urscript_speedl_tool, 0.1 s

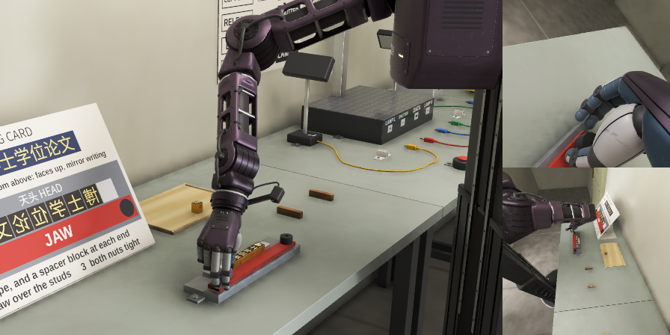R -27 610 1254, 0 100 0, -27 0 -96, 27, tips 10 18 105, 20 57 105, 5 58 106, -8 33 56, -18 33 50. Base. Camera 1448, 1 31 95, 100 -3 0

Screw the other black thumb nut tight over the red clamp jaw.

speedl(in_tool([-0.079, -0.045, -0.001, 0.00, 0.00, 0.00]), a=5)
rq_move(180)
set_thumb([0.000, 0.000, 0.000])
set_index([0.000, 0.000, 0.000])
set_middle([0.000, 0.000, 0.000])
set_ring([0.000, 0.000, 0.000])
set_little([0.000, 0.000, 0.000])
set_base([0.000, 0.000, 0.00])
